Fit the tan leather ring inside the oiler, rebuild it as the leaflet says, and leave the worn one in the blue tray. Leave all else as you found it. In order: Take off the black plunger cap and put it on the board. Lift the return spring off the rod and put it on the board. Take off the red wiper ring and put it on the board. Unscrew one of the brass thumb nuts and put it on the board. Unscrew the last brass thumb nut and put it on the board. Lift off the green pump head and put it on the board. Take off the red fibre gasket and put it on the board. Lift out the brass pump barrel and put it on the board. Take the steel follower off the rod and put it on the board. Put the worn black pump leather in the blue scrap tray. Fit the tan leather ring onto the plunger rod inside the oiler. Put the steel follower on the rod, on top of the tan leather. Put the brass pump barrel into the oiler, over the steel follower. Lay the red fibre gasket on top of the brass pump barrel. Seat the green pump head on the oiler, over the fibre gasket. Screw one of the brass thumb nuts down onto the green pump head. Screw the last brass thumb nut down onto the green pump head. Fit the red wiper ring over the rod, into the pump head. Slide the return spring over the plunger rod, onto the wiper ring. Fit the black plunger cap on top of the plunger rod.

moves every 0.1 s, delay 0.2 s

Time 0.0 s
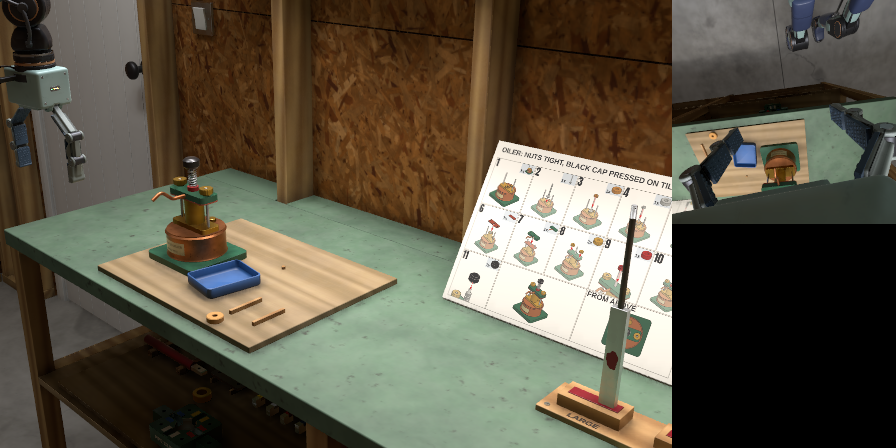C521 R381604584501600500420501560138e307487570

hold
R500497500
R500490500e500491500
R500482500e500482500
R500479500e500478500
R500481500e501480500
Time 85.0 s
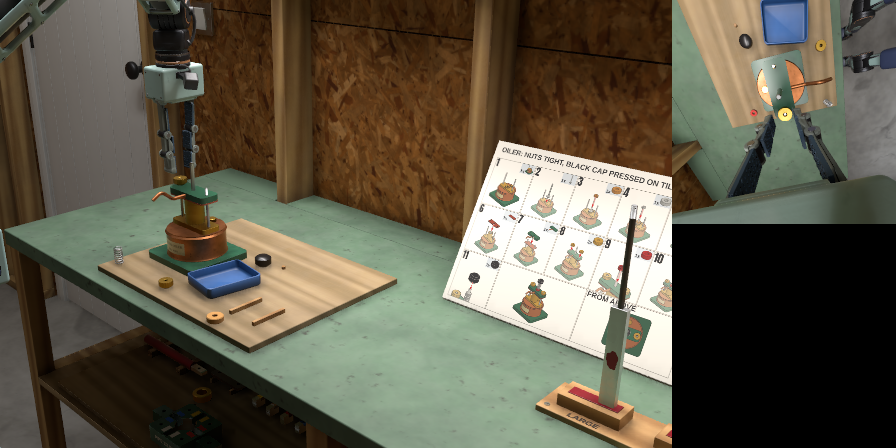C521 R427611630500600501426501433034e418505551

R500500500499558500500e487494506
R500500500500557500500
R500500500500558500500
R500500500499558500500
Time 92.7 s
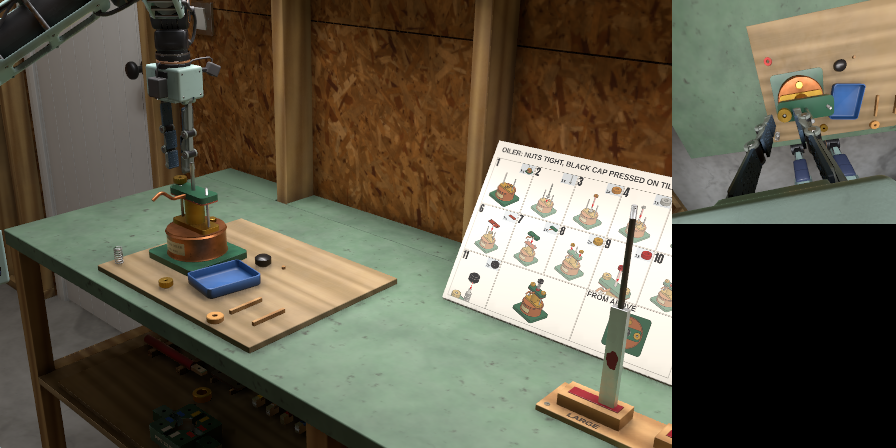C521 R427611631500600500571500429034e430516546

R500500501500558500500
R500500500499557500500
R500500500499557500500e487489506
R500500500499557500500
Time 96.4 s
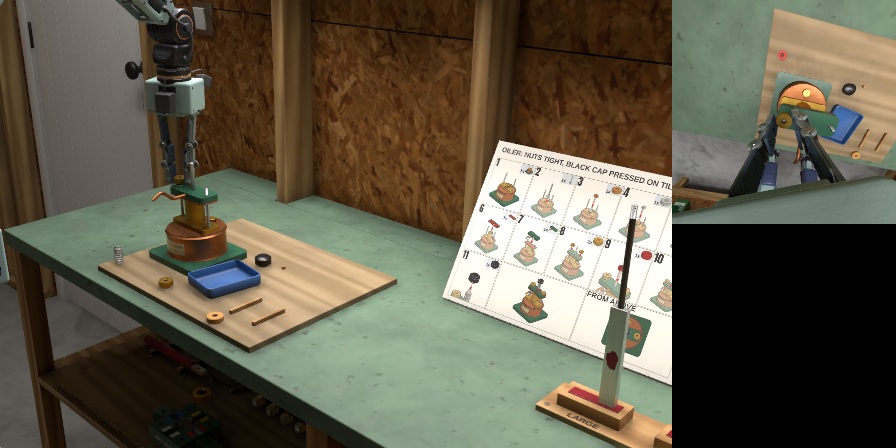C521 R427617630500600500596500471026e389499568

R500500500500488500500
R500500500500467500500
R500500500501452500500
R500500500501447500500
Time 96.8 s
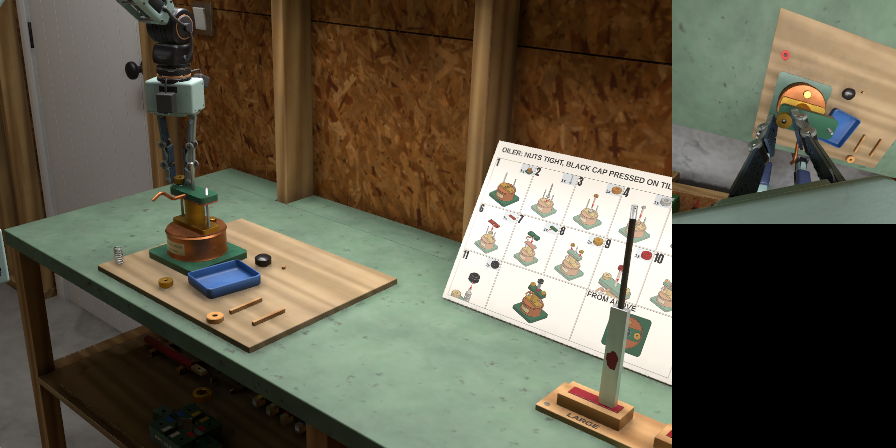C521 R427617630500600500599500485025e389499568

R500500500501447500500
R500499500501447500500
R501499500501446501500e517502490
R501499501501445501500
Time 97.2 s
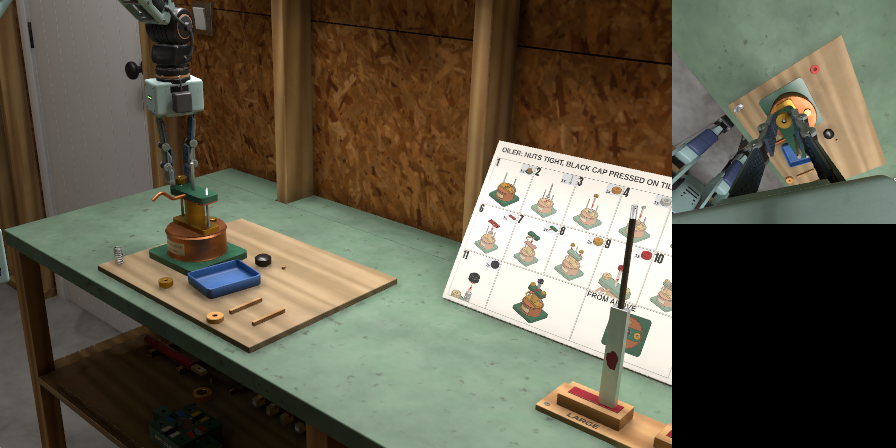C521 R427618630500600500581500559025e394499565

R501499501501447500500
R501499501501447500500
R501499501501446500500
R501499501501446501500e518504490
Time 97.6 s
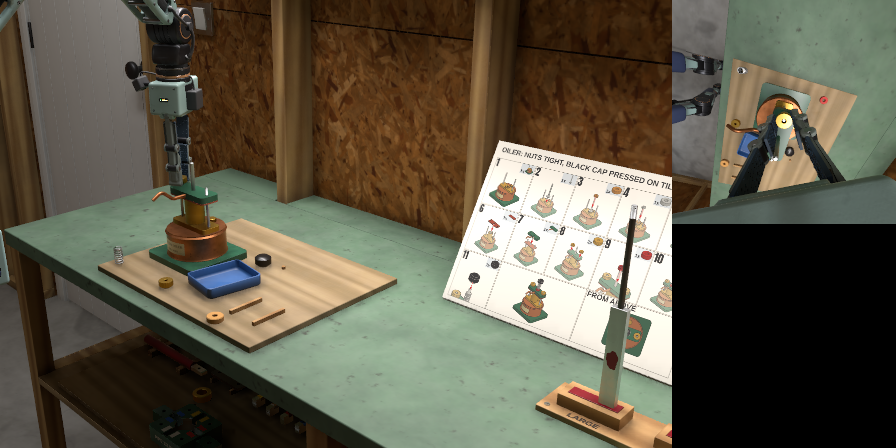C521 R427618630500600499513500599025e400500562

R501499501501447501500
R501499501502447501500
R501499501502445500500
R501498501501447500500
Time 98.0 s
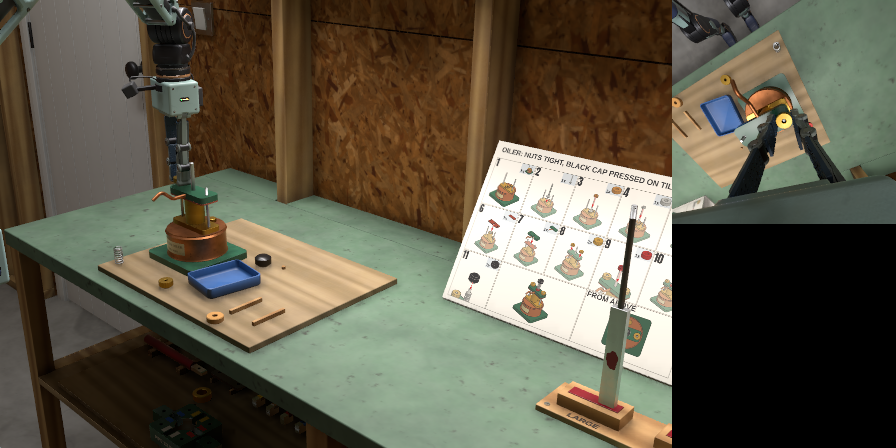C521 R427618630500600499437501578025e407501559

R501498502501446500500e517508491
R501498502501447500500
R501498502501446501500
R501498502501446501500
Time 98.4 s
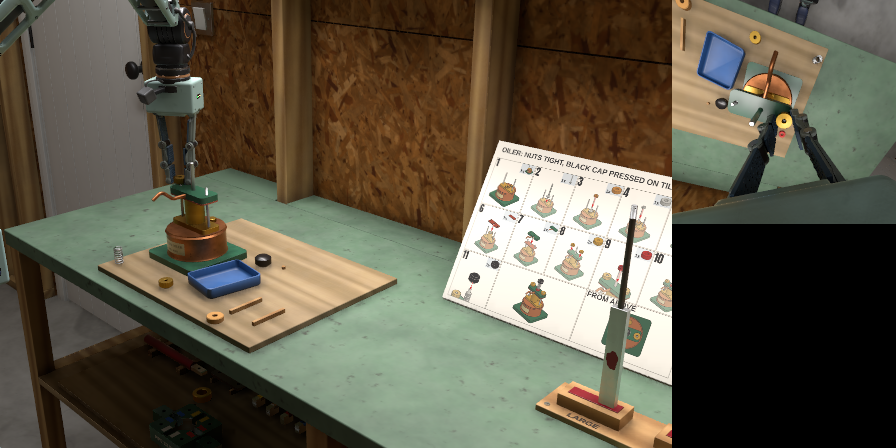C521 R427618630500600499400500508025e413504555

R501498502502447500500
R501497501502446500500
R501497502501447500500e515511492
R501497502501446500500
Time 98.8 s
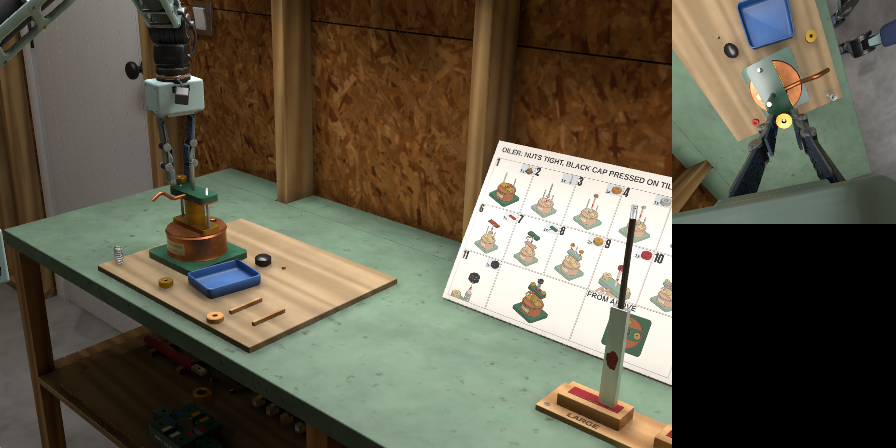C521 R427618630500600500425500434025e419508552

R501497502501447500500
R501497502501445500500
R501497501502446500500e514513492
R501497501502446501500
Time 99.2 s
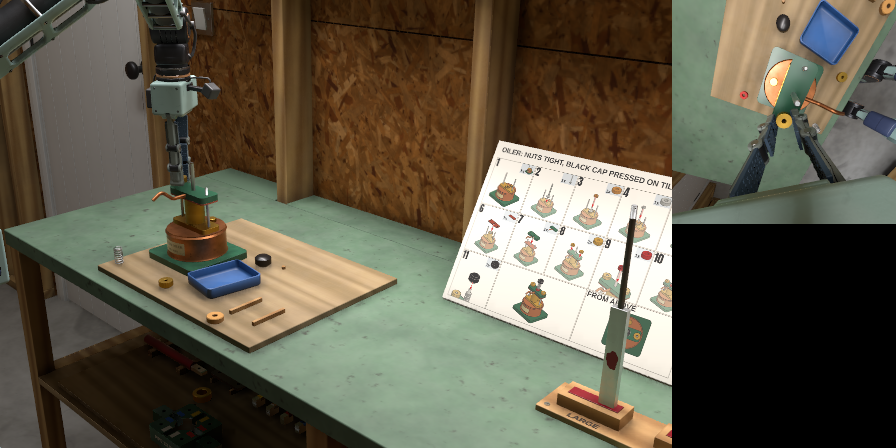C521 R427618630500600499496499400025e425513550

R501497501501447500500
R501497501501446500500
R501497501501446500500
R501496501501446500500e510514495
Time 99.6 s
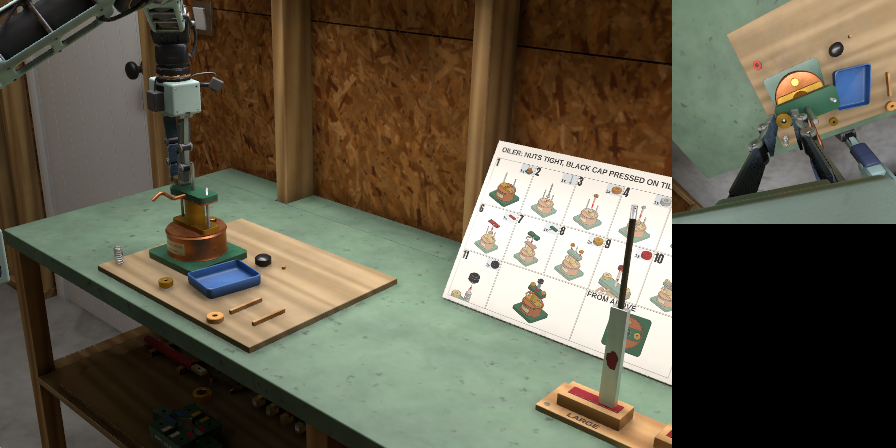C521 R427618630500600499570499428025e431519547

R501497501501459500500
R501498501501480500500
R501497501
hold
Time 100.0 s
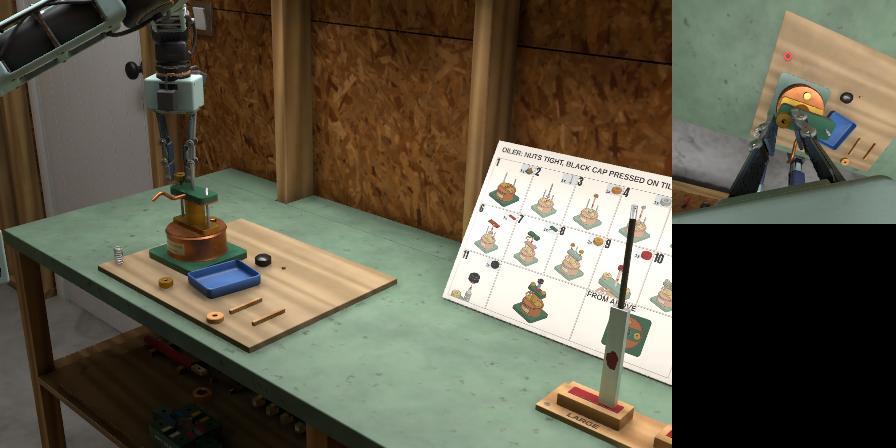C521 R427617630500600500599500487025e434524546

R501499501500500500500
hold
hold
R501490501
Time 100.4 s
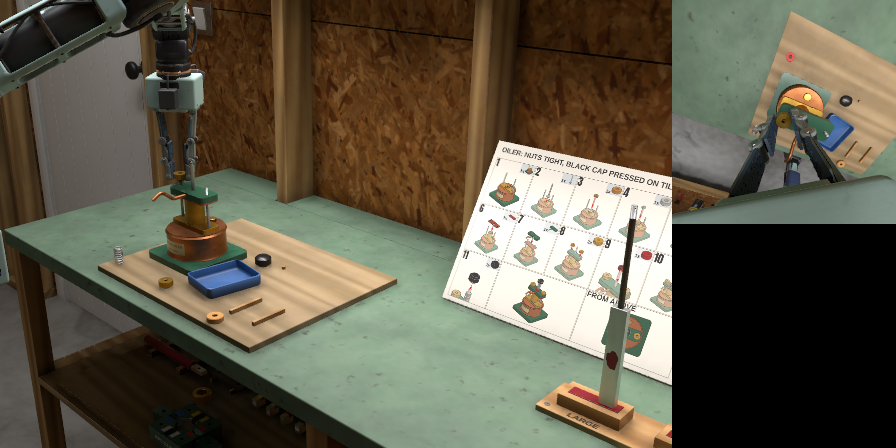C521 R427616630499600500599501490025e435524545

R501479501
R500472499
R499471499
R500475500499504500500
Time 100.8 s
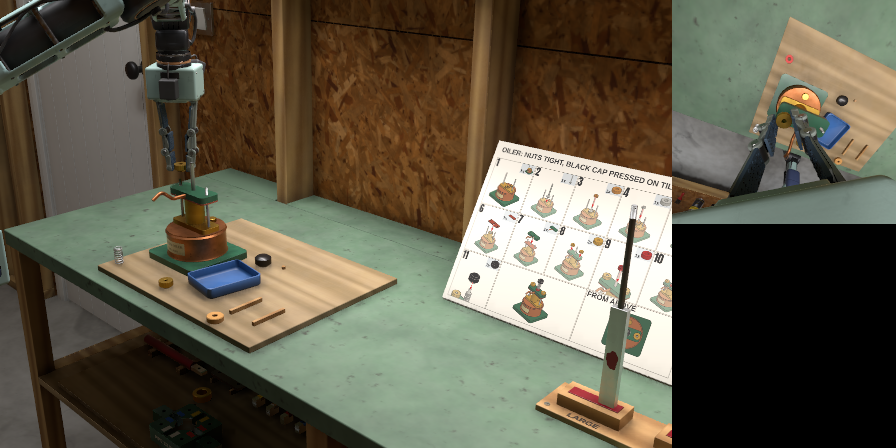C521 R427610631500600501599500489025e434522545

R499481500499509500500
R497487498500522500500e495490498
R495489496500535500500
R492492494499543500500
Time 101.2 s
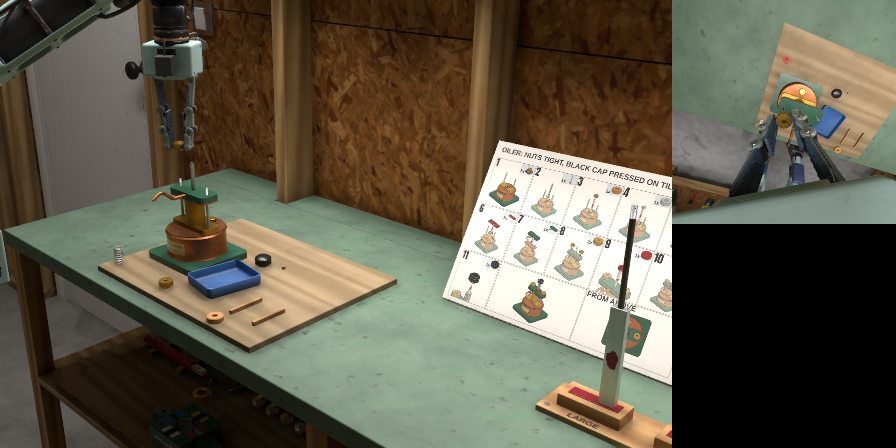C521 R427601630500600500598500478025e431516543

R489495492499549500500
R489498491499550500500
R490499491500550500500e487482495
R490502491500549500500
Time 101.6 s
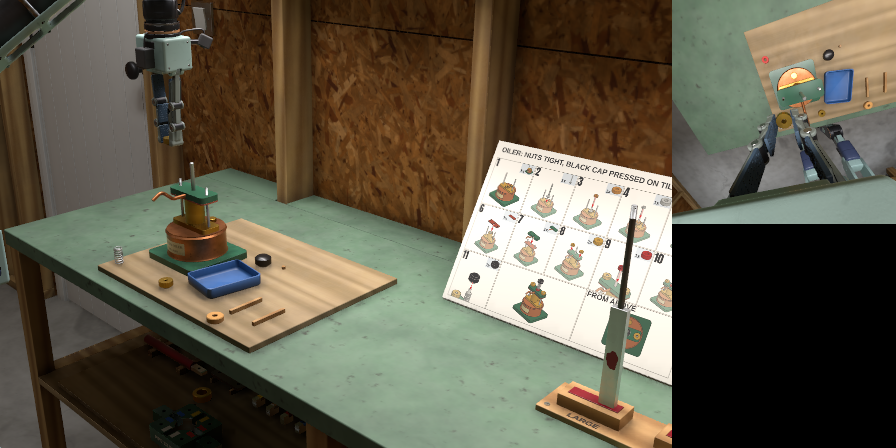C521 R423598628501600500563500422025e426509542

R490504491499550501500
R489505492499551501500
R490506492499549500500
R491507492500546500500
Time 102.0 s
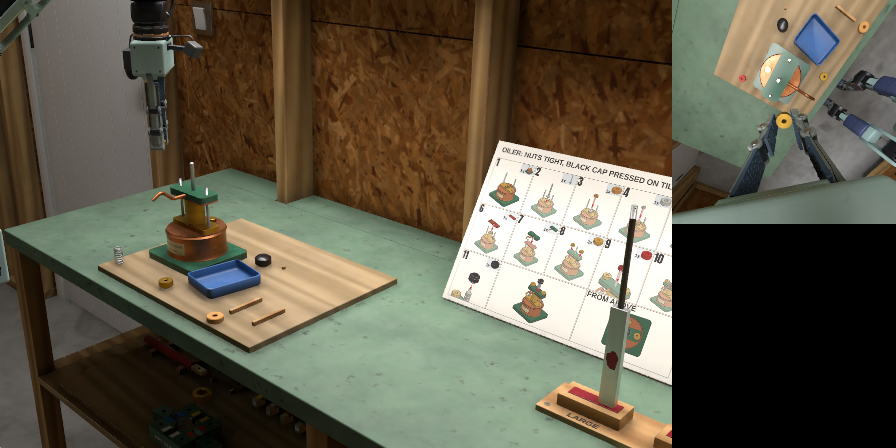C521 R419599624500600500493500400025e420501540

R491507492500539500500
R491509492499526500500e492494500
R490512492499512500500
R487522489500504500500
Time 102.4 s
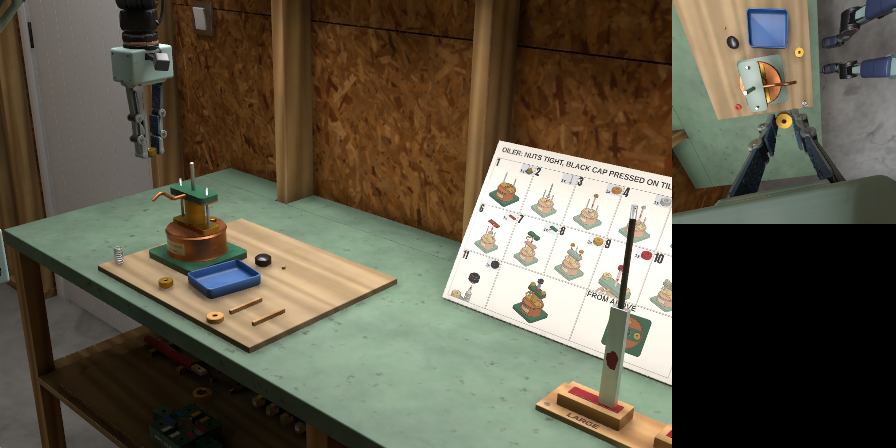C521 R415602620500600500435500424025e412494541

R483532486
R483540486
R485545488
R488548491
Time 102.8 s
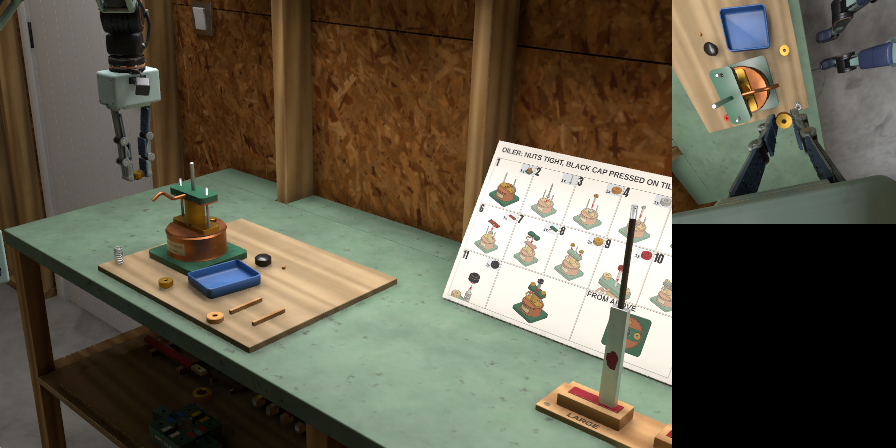C521 R409613615500600500431500428025e411494542

R490551492e509520522
R493550495e509523523
R496550496
R498542498
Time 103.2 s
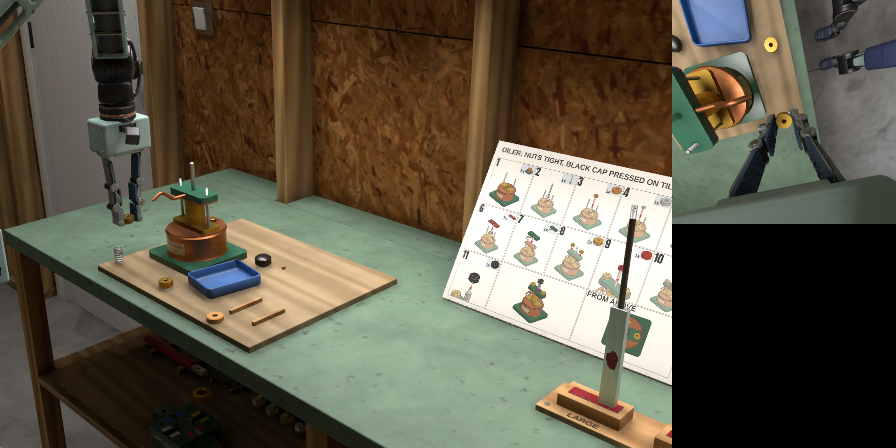C521 R404635611500600500431500428025e414500550

R499532499
R500522500
R500513500
hold
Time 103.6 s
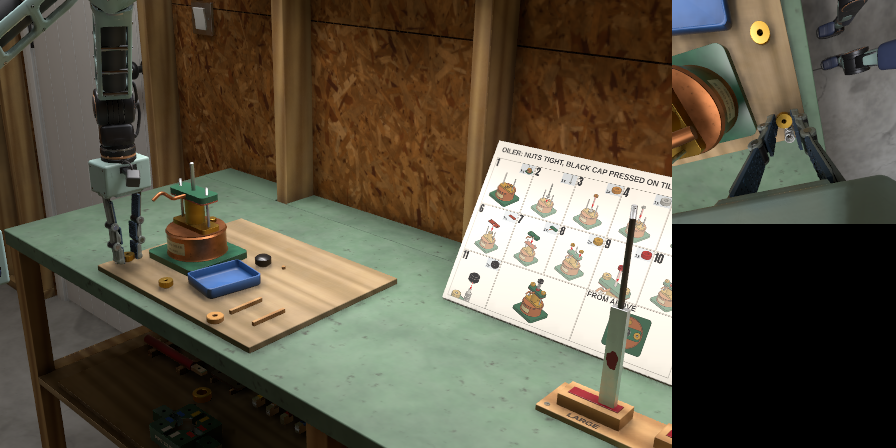C521 R403652610500600500431500428025e416510559

R500501500
hold
hold
R500500500500501500527
hold
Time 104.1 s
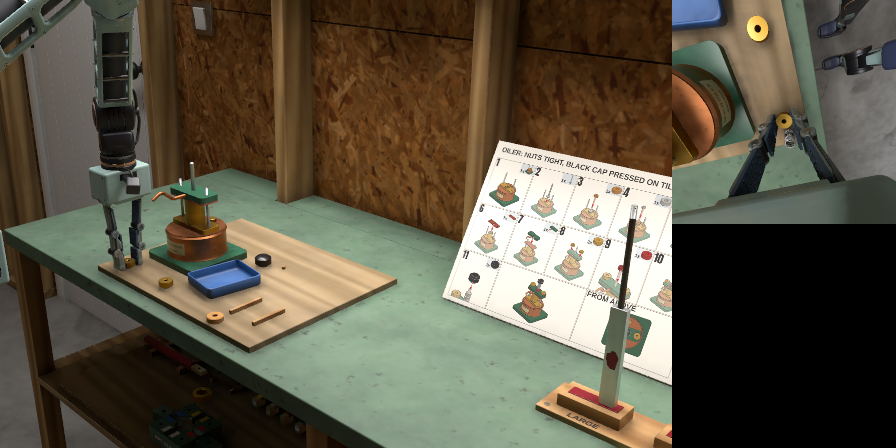C521 R403654611500600500431500428025e416512562

hold
hold
hold
hold
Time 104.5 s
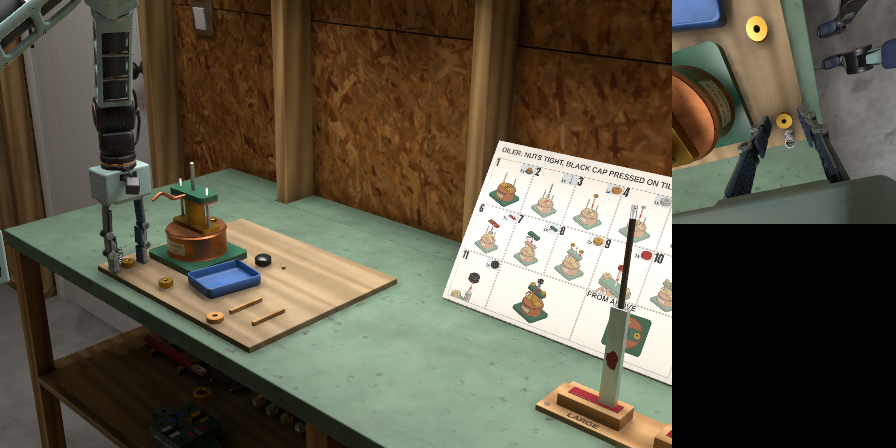C521 R403654611500600500430500428052e416512562

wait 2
R500489500
R501476500
R502462500
R502454500
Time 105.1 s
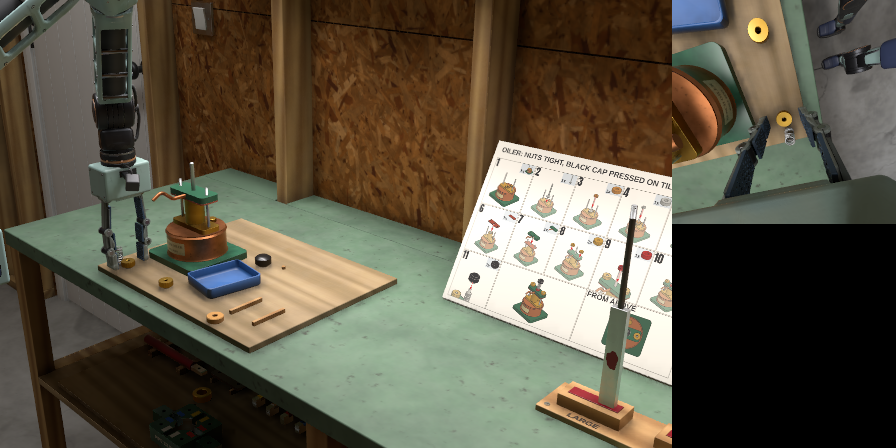C521 R403651611500600500430500428052e415511561

R505450501
R508450502e497479472
R512451504e498483474
R517452505
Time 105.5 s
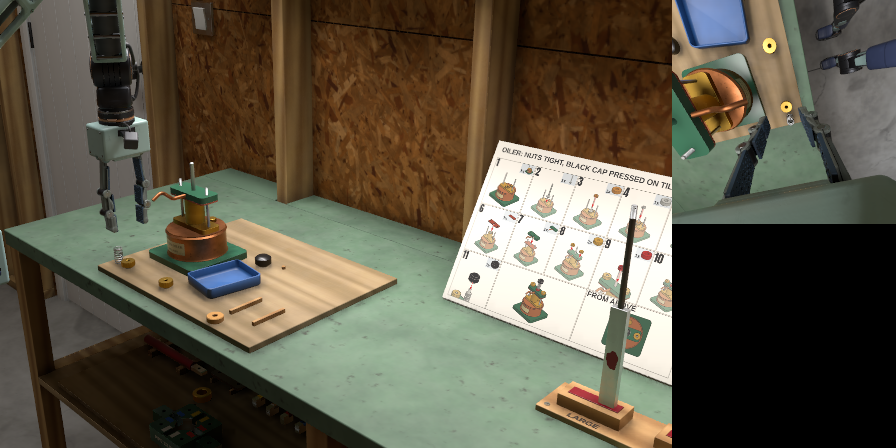C521 R405631611501600501430501428052e413500550

R522455506
R528458508
R535463510
R539471511
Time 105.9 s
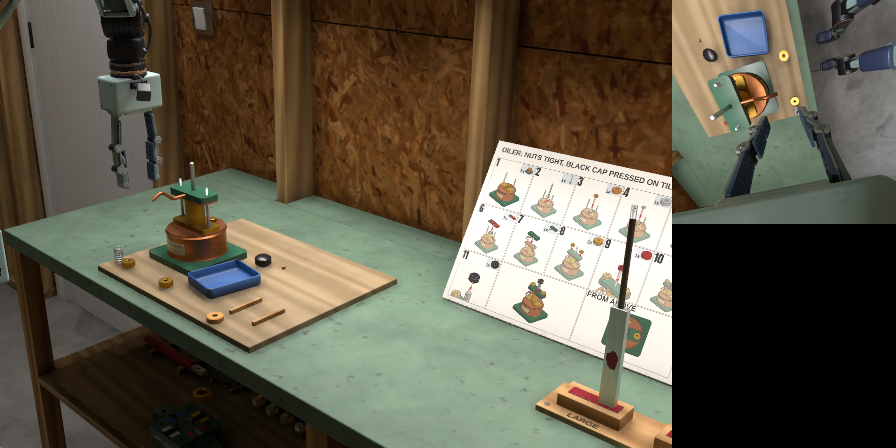C521 R413610613500600500430501428052e411493540

R544482512
R546492512
R535504509
R520511506
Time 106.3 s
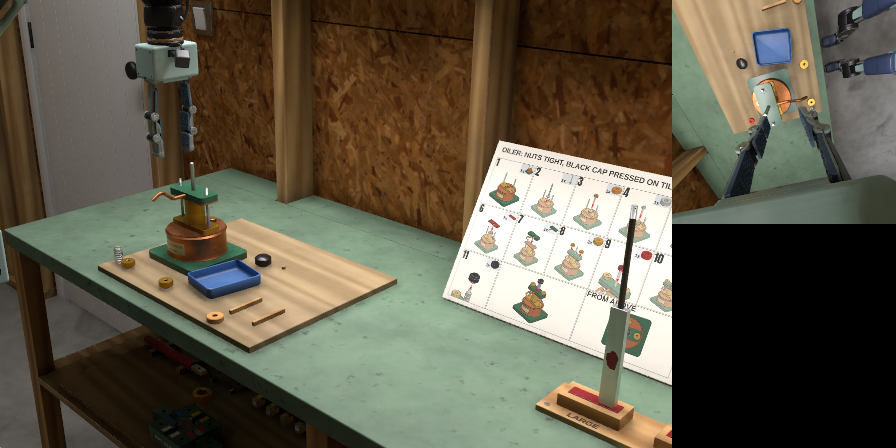C521 R430599618500600500430500428052e414495537

R509509503
hold
hold
hold
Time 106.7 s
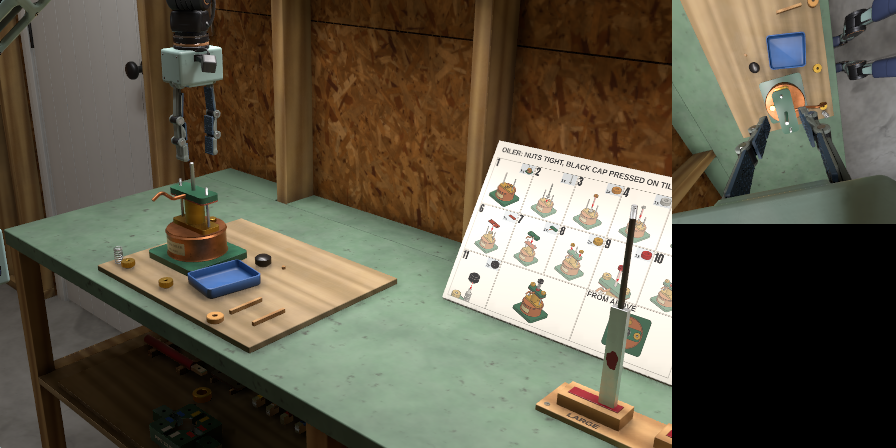C521 R438602620500600500430499428052e419500540

R500509499e505504499
R500518498
R500526499
R499530500
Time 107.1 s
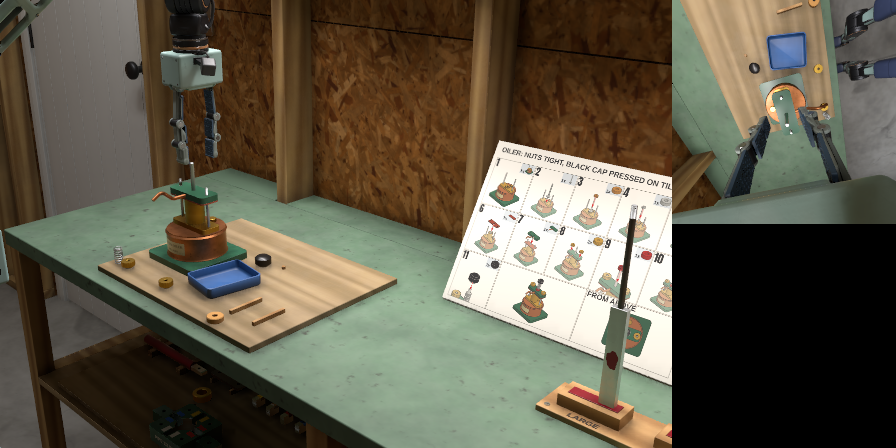C521 R438605619500600500430500428052e420501540

R499530500
R500526500
R500519500
R499512500
